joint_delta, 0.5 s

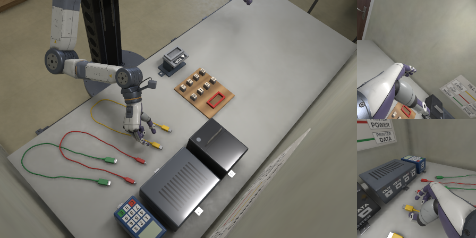R joints 19 34 -12 103 1 -76 100, 635 -383 49, 61 21 -77, 32 -95 0, 23, tips 15 21 124, 15 74 126, 6 44 75, -10 40 66, -21 39 60. L joints 59 23 -36 131 14 -99 124, 559 67 378, 65 -69 -30, -72 -70 5, 96, tips 15 12 123, 21 -106 124, 4 -106 125, -13 -107 122, -28 -104 102. Torso joints 640. Camera 931 -726 978, -26 44 -86, 73 67 13

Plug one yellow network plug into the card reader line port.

R514470483434472543510486t501510498i501488498m500500498r500500499l500500499
